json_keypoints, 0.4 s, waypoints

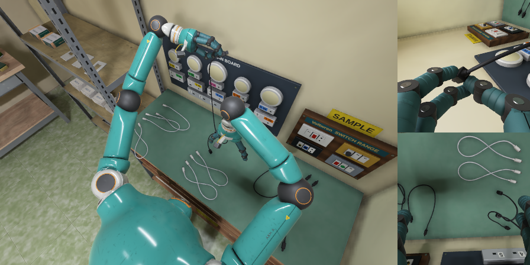R 438 -23 335, 0 0 -100, 0 100 0, 126, tips 0 -75 146, 12 74 147, -12 74 147. L 617 146 585, 27 -93 -27, 14 32 -94, 0, tips 0 8 143, 12 -14 147, -12 4 144. Base. Camera 96 -203 1024, 40 38 -83, 61 -79 -7
{"right": {"points": [438.7, -23.3, 454.7, 438.3, -96.4, 334.7, 438.5, 49.7, 334.7], "thumb": [0.0, -74.9, 145.6], "index": [11.5, 73.6, 146.7], "middle": [-11.5, 73.6, 146.7]}, "left": {"points": [584.7, 257.5, 617.8, 618.0, 149.6, 575.9, 615.2, 143.3, 594.7], "thumb": [0.0, 8.1, 143.3], "index": [11.5, -14.2, 146.5], "middle": [-11.5, 3.7, 144.0]}, "base": [0.0, 0.0, 0.000]}

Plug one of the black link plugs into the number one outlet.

{"left": {"points": [584.5, 257.6, 617.5, 618.0, 149.7, 575.8, 615.2, 143.5, 594.5], "thumb": [0.0, -8.3, 134.5], "index": [11.5, 3.4, 139.4], "middle": [-11.5, 13.7, 138.1]}, "base": [0.0, -0.1, 0.000]}
